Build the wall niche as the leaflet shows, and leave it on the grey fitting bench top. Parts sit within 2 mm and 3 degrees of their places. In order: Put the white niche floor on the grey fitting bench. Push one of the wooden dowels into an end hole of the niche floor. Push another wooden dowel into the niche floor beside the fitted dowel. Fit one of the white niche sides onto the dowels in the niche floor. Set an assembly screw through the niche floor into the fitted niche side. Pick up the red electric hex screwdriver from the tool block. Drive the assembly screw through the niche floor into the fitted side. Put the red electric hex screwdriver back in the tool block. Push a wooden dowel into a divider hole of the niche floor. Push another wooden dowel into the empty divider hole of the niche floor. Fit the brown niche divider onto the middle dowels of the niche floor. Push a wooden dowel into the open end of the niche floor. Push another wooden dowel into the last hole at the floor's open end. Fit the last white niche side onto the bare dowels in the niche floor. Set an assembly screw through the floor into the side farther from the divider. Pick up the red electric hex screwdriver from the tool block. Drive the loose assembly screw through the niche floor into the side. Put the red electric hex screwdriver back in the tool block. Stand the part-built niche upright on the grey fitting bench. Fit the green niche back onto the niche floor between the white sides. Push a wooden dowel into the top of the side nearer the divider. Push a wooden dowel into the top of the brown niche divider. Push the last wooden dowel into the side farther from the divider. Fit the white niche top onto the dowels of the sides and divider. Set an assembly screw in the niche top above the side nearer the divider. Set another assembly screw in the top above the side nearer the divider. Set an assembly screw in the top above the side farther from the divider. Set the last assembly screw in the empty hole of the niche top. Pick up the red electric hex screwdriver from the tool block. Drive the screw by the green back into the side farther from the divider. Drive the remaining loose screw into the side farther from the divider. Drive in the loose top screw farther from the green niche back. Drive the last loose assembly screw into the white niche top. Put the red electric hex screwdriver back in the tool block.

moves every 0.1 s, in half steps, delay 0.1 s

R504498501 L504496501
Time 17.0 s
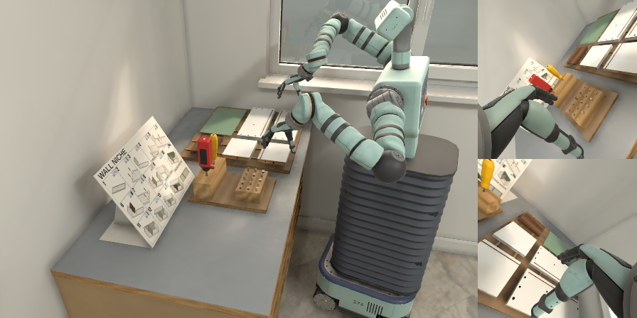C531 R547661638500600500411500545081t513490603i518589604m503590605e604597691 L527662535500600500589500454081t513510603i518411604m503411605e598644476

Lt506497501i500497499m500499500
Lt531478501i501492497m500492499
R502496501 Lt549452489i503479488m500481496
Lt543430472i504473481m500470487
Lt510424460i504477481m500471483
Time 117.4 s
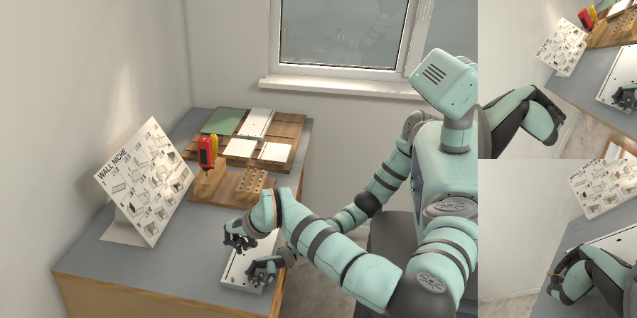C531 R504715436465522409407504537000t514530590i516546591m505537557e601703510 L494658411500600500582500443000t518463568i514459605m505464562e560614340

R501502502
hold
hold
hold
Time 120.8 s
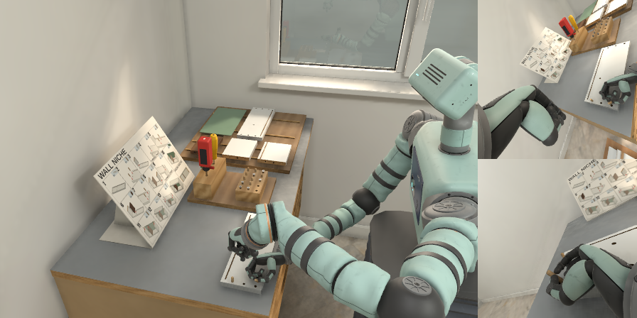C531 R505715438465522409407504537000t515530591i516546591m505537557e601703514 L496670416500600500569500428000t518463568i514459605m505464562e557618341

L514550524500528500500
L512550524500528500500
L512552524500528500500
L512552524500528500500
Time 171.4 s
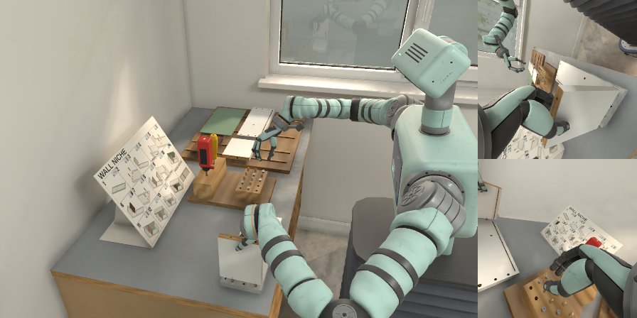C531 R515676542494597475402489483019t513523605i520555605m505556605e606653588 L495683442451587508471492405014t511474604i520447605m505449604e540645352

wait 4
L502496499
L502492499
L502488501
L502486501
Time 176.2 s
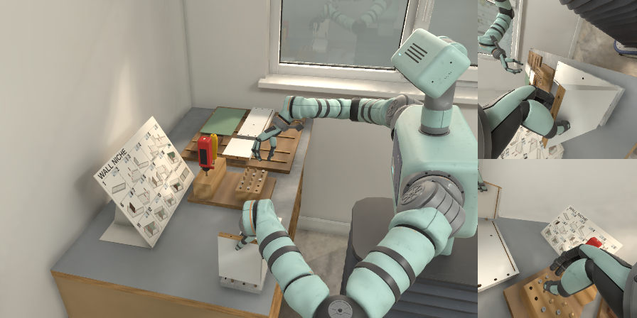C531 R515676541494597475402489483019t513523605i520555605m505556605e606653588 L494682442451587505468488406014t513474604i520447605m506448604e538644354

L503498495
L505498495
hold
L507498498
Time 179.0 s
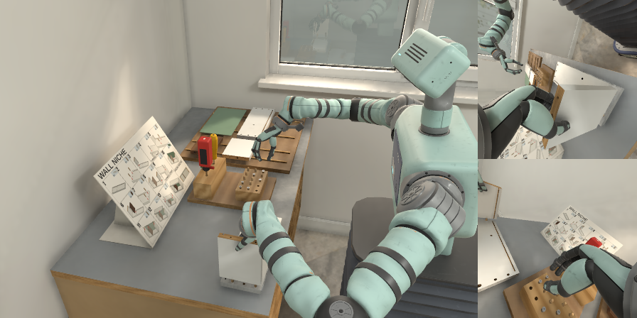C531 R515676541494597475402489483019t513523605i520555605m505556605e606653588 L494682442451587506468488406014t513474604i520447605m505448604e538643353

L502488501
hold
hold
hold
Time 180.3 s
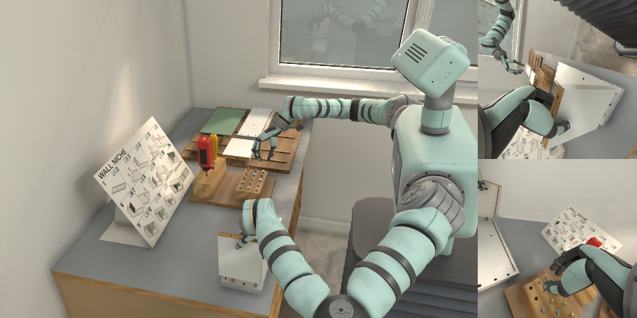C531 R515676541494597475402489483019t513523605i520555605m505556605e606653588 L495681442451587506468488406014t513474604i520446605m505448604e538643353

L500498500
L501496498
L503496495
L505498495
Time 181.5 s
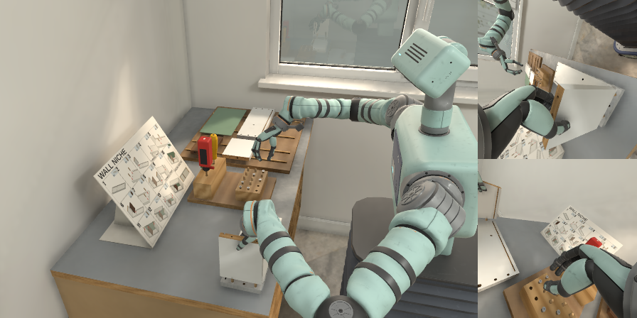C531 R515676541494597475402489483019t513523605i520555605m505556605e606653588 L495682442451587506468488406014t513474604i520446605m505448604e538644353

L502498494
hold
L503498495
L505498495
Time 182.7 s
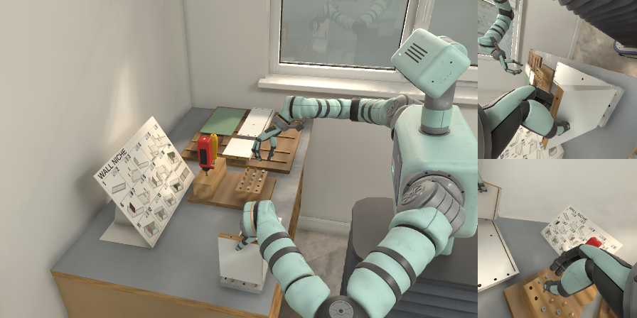C531 R515676542494597475402489483019t513523605i520555605m505556605e606653588 L495682442451587506468488406014t512475604i520447605m505449605e538644353

L503502497
hold
L503502497
L503504497
hold
hold
hold
Lt503490498i499503499m500504498
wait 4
L501498498
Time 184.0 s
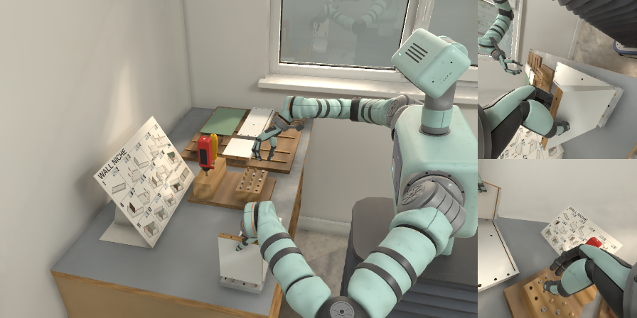C531 R515676542494597475402489483019t513523605i520555605m505556605e606653588 L495683442451587506468488406014t512475605i520447605m505449605e539644353

L501494498
L502492499
L502490499
L502488501
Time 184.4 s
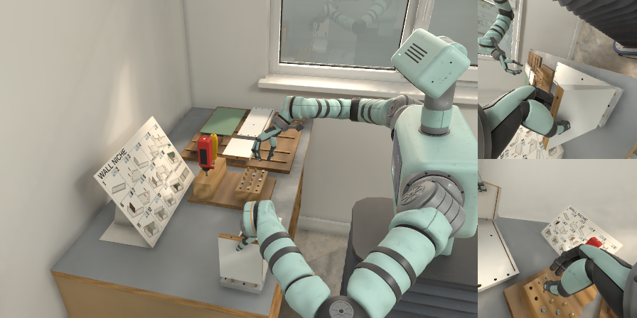C531 R515676541494597475402489483019t513523605i520555605m505556605e606653588 L495682442451587506468488406014t513474605i520446605m505448605e538643353

L504486501
hold
Lt501491497i499505498
hold
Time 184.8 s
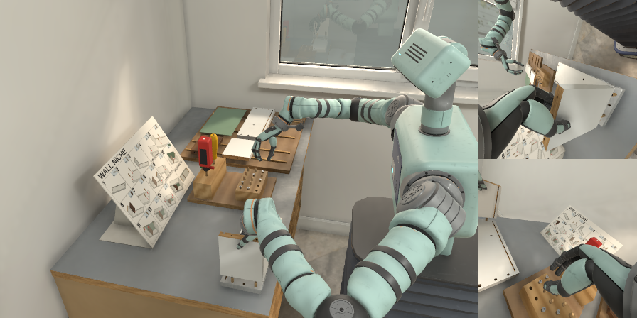C531 R515676541494597475402489483019t513523605i520555605m505556605e606653588 L495681442451587506468488406014t514474605i520446605m505448605e538642353

hold
hold
hold
hold
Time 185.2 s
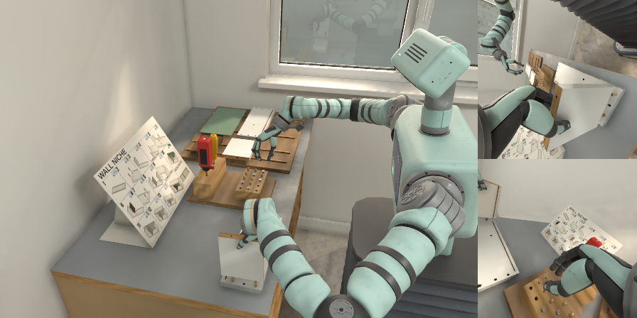C531 R515676541494597475402489483019t513523605i520555605m505556605e606653588 L495681442451587506468488406014t514474604i520446605m505448605e538643353

Lt500492498
hold
hold
L502496499498502499500
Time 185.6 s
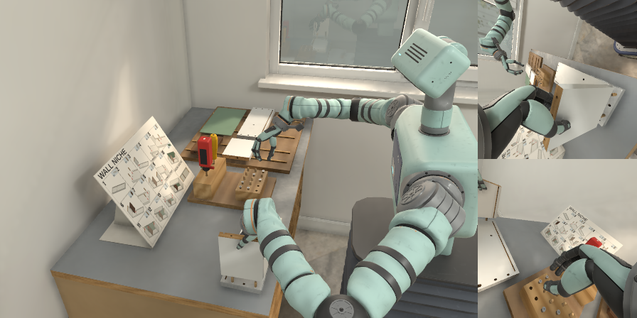C531 R515676541494597475402489483019t513523605i520555605m505556605e606653588 L495681442451587506468488406014t514474604i520446605m505448605e538643353

L501494498498504501500t499490497i500506499m500505498
L501494498498504501500
L501496498498504501500
L502496499498504501500
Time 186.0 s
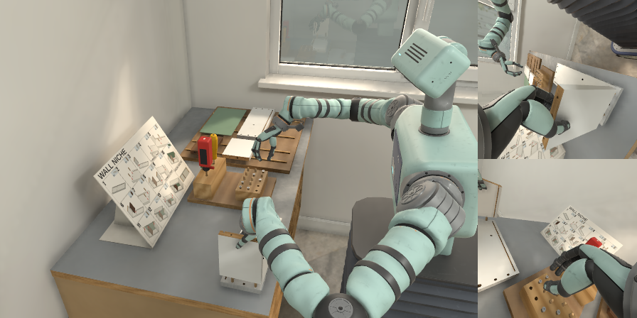C531 R515676541494597475402489483019t513523605i520555605m505556605e606653588 L495680442451587506465486407014t513474604i520447605m505448605e538642353

L502496499498504501500
hold
hold
hold
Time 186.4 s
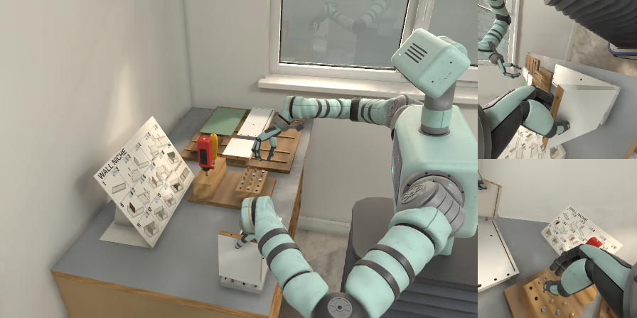C531 R515676541494597475402489483019t513523605i520555605m505556605e606653588 L495680441451587506463485408014t513474604i520447605m505448605e537642354

hold
hold
hold
hold
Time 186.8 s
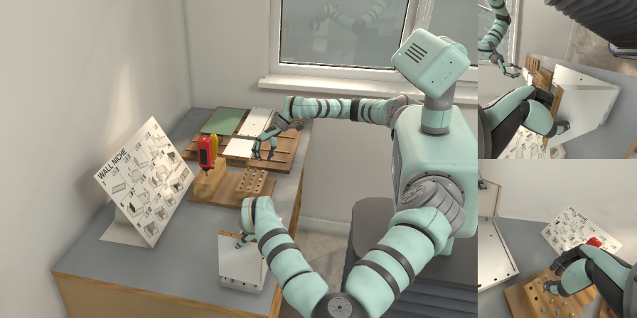C531 R515676541494597475402489483019t513523605i520555605m505556605e606653588 L495680442451587506463485408014t513474604i520447605m505448605e537642354

hold
hold
L502496501500498500500
L502496501502496499500
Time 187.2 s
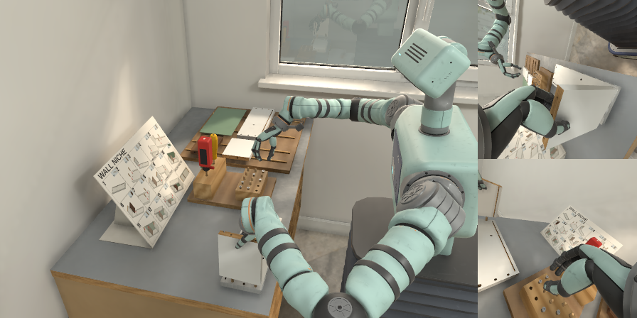C531 R515676541494597475402489483019t513523605i520555605m505556605e606653588 L495680442451587505464485408014t513474604i520447605m505448605e537642354

L502494499502496499500
L502494499502496499500
hold
L502496499502496501500t501491497
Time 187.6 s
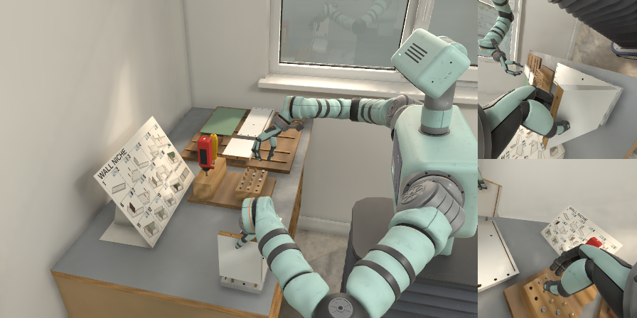C531 R515676541494597475402489483019t513523605i520555605m505556605e606653588 L495680442451587506466487407014t513474604i520447605m505448605e538642353

L502496499502496501500
L504496499502498499500
hold
hold
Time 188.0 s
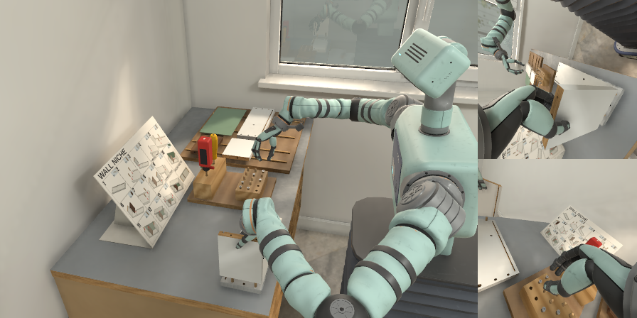C531 R515676541494597475402489483019t513523605i520555605m505556605e606653588 L495680441452587506468489406014t513474604i520447605m505448605e538642353

hold
hold
hold
hold
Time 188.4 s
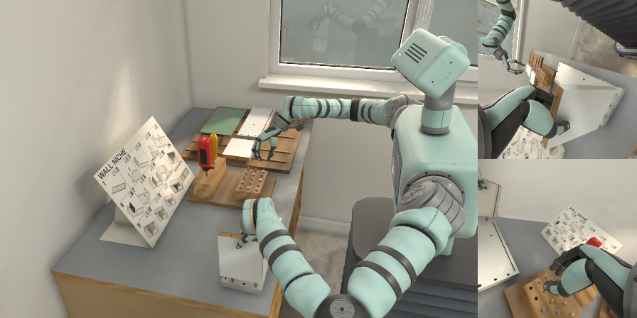C531 R515676541494597475402489483019t513523605i520555605m505556605e606653588 L495680441452587506468489406014t513474604i520447605m505448605e538642353

L502496499
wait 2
L502498501
L503502503
L504502501
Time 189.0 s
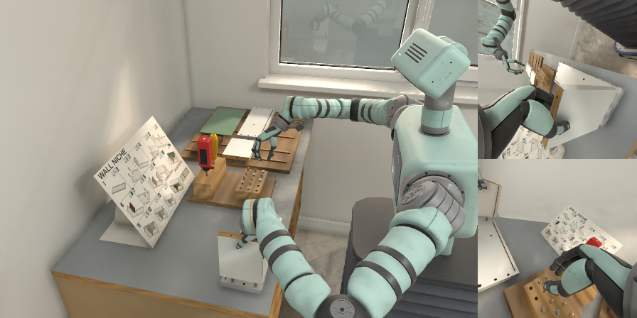C531 R515676541494597475402489483019t513523605i520555605m505556605e606653588 L495680441452587506468489406014t513474604i520447605m505448605e538642353

L502500501
L500498500
L498498499
L501498498
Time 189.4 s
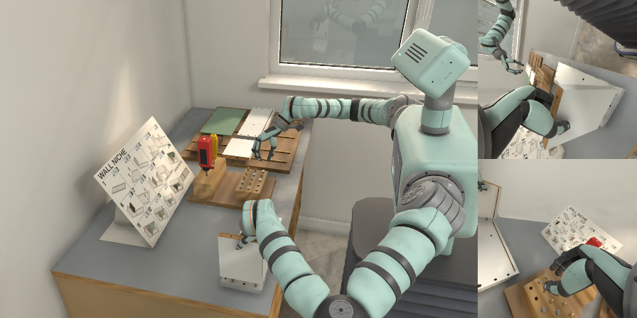C531 R515676541494597475402489483019t513523605i520555605m505556605e606653588 L495681442452587506468489406014t513474604i520447605m505448605e538643353

L503496497
L505496495
L507498498
L506498500
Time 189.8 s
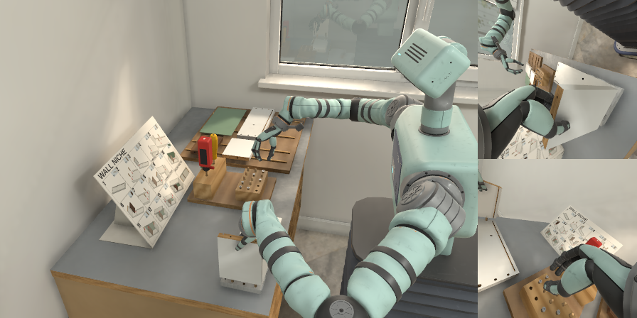C531 R515676541494597475402489483019t513523605i520555605m505556605e606653588 L495682441452587506468489406014t513474604i520447605m505448605e539643353

L506498502
L505498505
L503496505
L499496502
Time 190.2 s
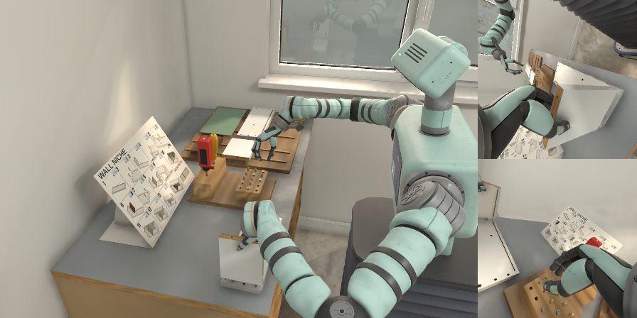C531 R515676541494597475402489483019t513523605i520555605m505556605e606653588 L495682442452587506468489406014t513474604i520447605m505448605e538643353

L498498499
L499498498
L499496496
L502496494t502491498i498506498m500506497
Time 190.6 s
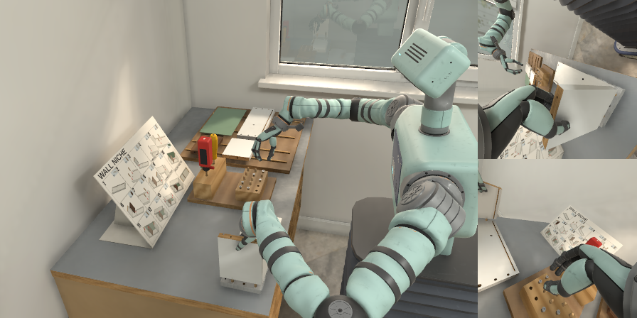C531 R515676541494597475402489483019t513523605i520555605m505556605e606653588 L495682442452587506468489406014t513474604i520447605m505448605e538644353

L503498495
L507498498
L508498500
L506498502
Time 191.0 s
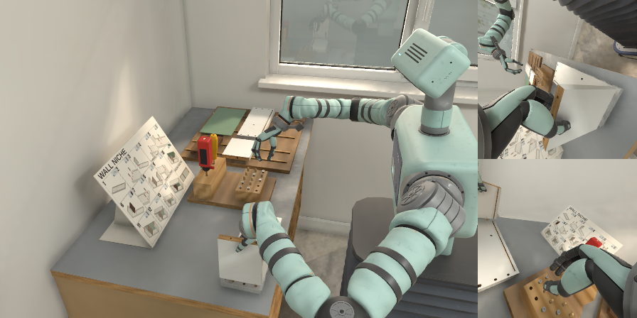C531 R515676541494597475402489483019t513523605i520555605m505556605e606653588 L495683441452587506468489406014t514475604i519447605m505449605e539643353

L503496503
L503498505
L501498504
L498496499
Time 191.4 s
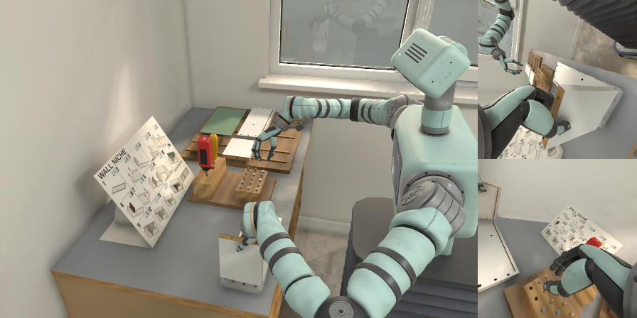C531 R515676541494597475402489483019t513523605i520555605m505556605e606653588 L495683442452587506468489406014t513475605i519448605m505449605e538644353

L499496498
L501498498t501489497i500504499
L504498499
L504498499
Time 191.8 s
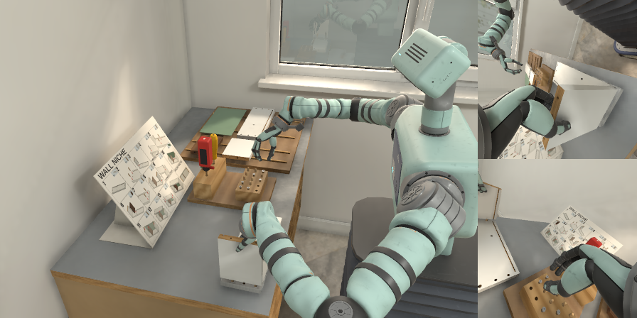C531 R515676541494597475402489483019t513523605i520555605m505556605e606653588 L495683442452587506468489406014t513475605i519448605m505449604e538644353

hold
L502498499
L502500499
hold
hold
L502498499
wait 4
Lt502478492i499510497m499510496
Lt504465482i497517493m499517491
Lt506458474i497522490m499521488
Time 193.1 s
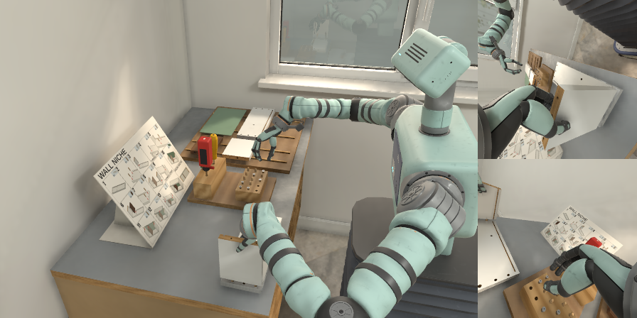C531 R515676541494597475402489483019t513523605i520555605m505556605e606653588 L495683442452587506468489406013t513474604i520448605m505449604e539644353

Lt507458473i497522489
L502502501m501521487
L502508501
L502514499
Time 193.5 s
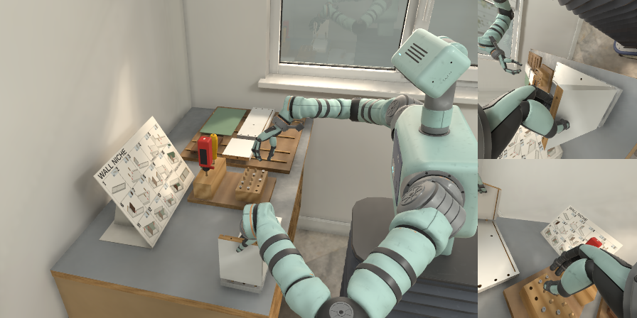C531 R515676541494597475402489483019t513523605i520555605m505556605e606653588 L495684442452587506468489406011t513473604i519449605m504450604e539644353

L502516499
L502518499
L502522499
L502524499
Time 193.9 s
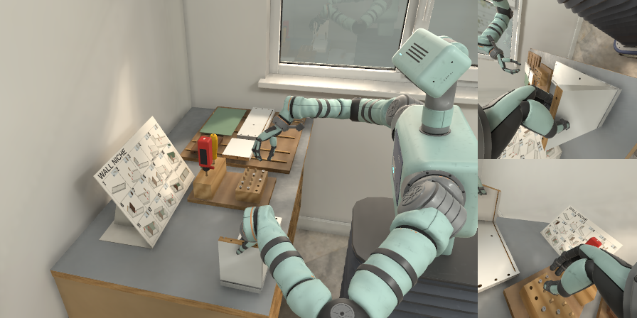C531 R516676542493597475402489483019t513523605i520555605m505556605e606653588 L495686442451587506468489406011t513474604i519449604m505450604e539646353

L502526499t507457472m499520489
L502526499
L502526499
L501526498
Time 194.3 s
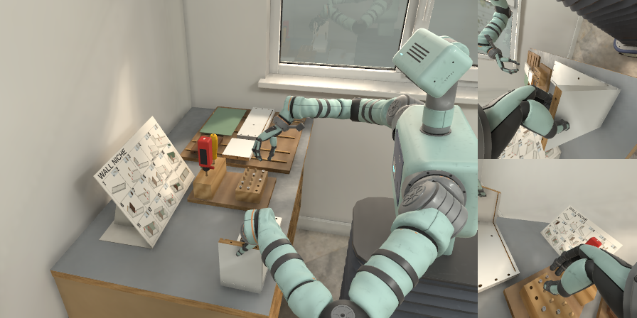C531 R516676542493597475402489483019t513523605i520555605m505556605e606653588 L495688442451587506468489406011t512474604i519450604m505451604e539647353

hold
hold
L499498498500500500500
R499498498
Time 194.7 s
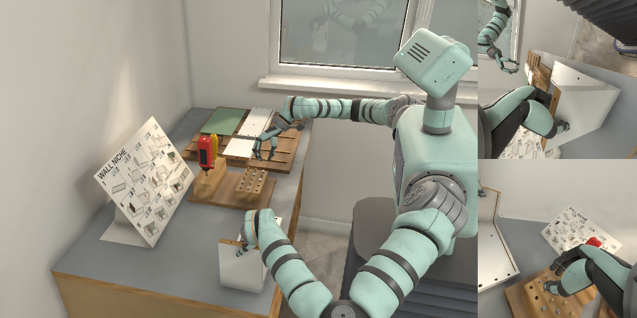C531 R516676542493597475402489483019t513523605i520555605m505556605e605653588 L495688442451587506469489406011t512475604i519450604m505451604e539647354

hold
hold
hold
L502500499
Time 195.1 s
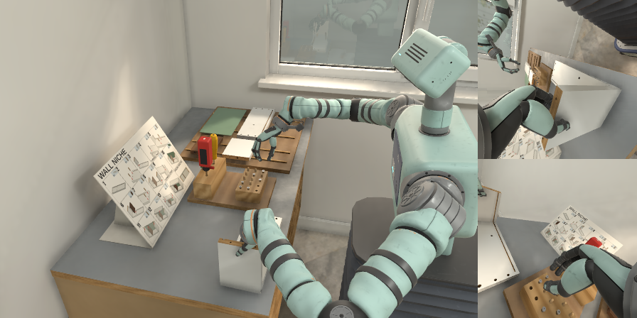C531 R515676541493597475402489483019t513523605i520555605m505556605e606653588 L494687442451587507469489406011t513474604i519450604m506450604e540647353

L502498501
Lt504467484i498515494m498515492
Lt501489497i500505499m499505498
L502496499t500501500i500499500m501500500
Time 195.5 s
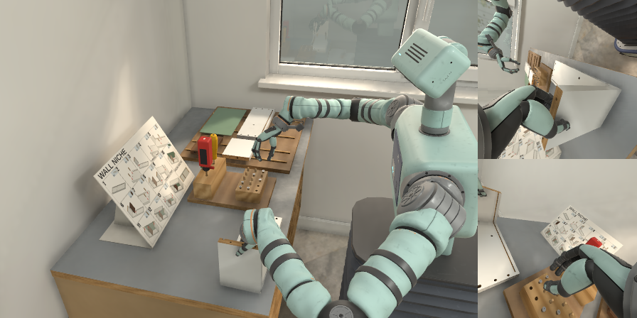C531 R515676541494597475402489483019t513523605i520555605m505556605e606653588 L495687442451587507469489406012t513474604i518449604m504450604e539647353

Lt500501500i500499500m501499500
Lt500501500i500498500m501498500
Lt500501500i500498500m500497500
Lt500506499i500493500m500493500
Lt500509499i501489500m500490500
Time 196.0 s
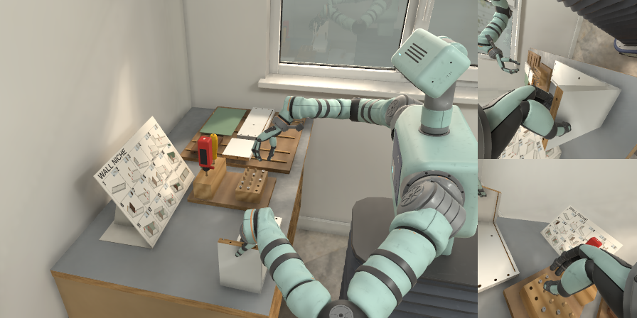C531 R515676541494597475402489483019t513523605i520555605m505556605e606653588 L494687442451587506469489406017t513477605i519447605m506448605e539646353

Lt500506500i501491501
Li501496500
L500498500
Lt500499500i500501500
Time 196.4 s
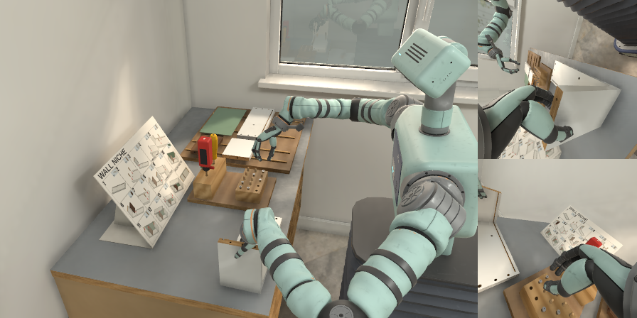C531 R515676541494597475402489483019t513523605i520555605m505556605e606653588 L495687442451587506468489406034t512485604i520437605m506438605e539646353

L502494499
L502480499
L502466501
L502458501
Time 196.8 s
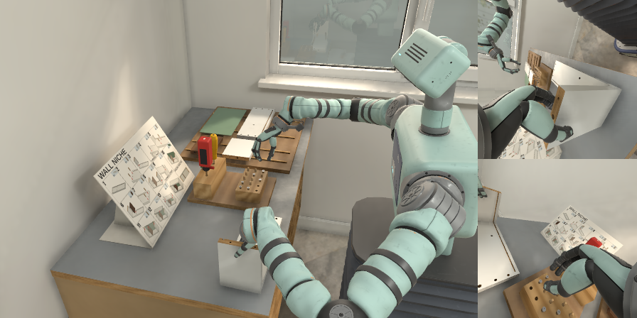C531 R515676541494597475402489483019t513523605i520555605m505556605e606653588 L494685442451587506469489406033t513484604i520438605m506438605e539645353

L502458501
L502464499
L502474499
hold
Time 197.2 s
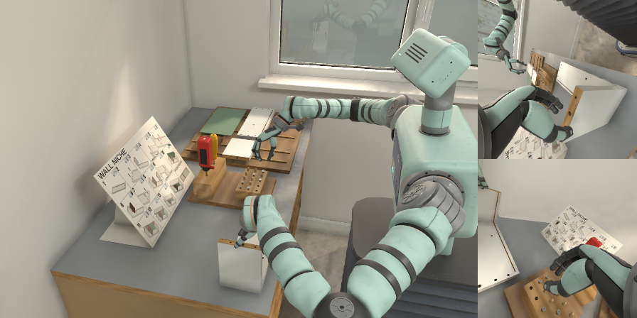C531 R515676541494597475402489483019t513523605i520555605m505556605e606653588 L494677442451587506468489406033t513484604i520438605m506438605e538641353

L502494501
hold
hold
R503508513504502499500 L501484498t500503500i500497500m500497500
